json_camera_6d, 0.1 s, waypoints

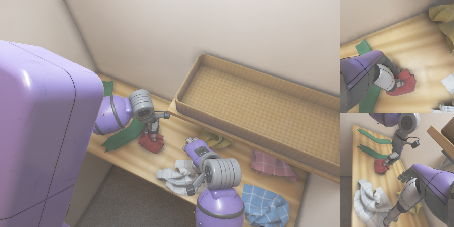R 76 158 809, 5 49 87, -40 -79 47, 96, tips 15 -12 123, 21 106 124, 4 107 125, -13 107 122. L -65 92 980, -2 88 48, -13 47 -87, 3, tips 20 -40 124, 22 -60 126, 6 -56 125, -13 -51 121. Base. Camera 1748, -5 -49 -87
{"right": {"position": [0.076, 0.158, 0.809], "rotation": [-0.916, 0.369, -0.157, -0.398, -0.790, 0.467], "gripper": 0.096, "thumb": [0.015, -0.012, 0.123], "index": [0.021, 0.106, 0.124], "middle": [0.004, 0.107, 0.125], "ring": [-0.013, 0.107, 0.122]}, "left": {"position": [-0.065, 0.092, 0.980], "rotation": [0.992, 0.075, -0.106, -0.128, 0.470, -0.873], "gripper": 0.003, "thumb": [0.020, -0.040, 0.124], "index": [0.022, -0.060, 0.126], "middle": [0.006, -0.056, 0.125], "ring": [-0.013, -0.051, 0.121]}, "base": [0.000, 0.000, 0.000]}

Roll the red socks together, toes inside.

{"right": {"position": [0.076, 0.157, 0.809], "rotation": [-0.916, 0.369, -0.157, -0.398, -0.790, 0.467], "gripper": 0.096, "thumb": [0.015, -0.012, 0.123], "index": [0.021, 0.106, 0.124], "middle": [0.004, 0.106, 0.125], "ring": [-0.013, 0.107, 0.122]}, "left": {"position": [-0.065, 0.089, 0.984], "rotation": [0.993, 0.063, -0.099, -0.117, 0.417, -0.902], "gripper": 0.000, "thumb": [0.022, -0.080, 0.099], "index": [0.019, -0.030, 0.112], "middle": [0.005, -0.044, 0.118], "ring": [-0.013, -0.052, 0.121]}, "base": [0.000, 0.000, 0.000]}
